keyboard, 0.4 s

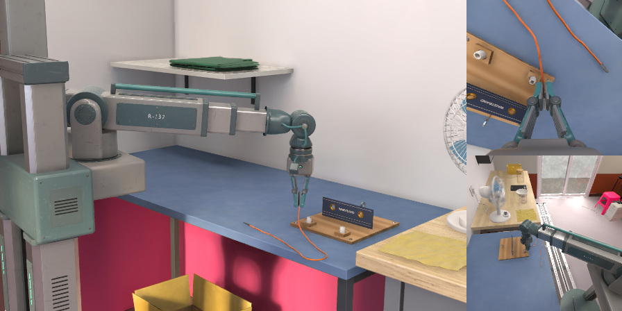R 192 543 1811, 0 100 0, -97 0 24, 3. Base. Camera 622, 0 22 98, 100 0 0

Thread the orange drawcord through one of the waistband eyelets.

> d73 s32 e16 x3
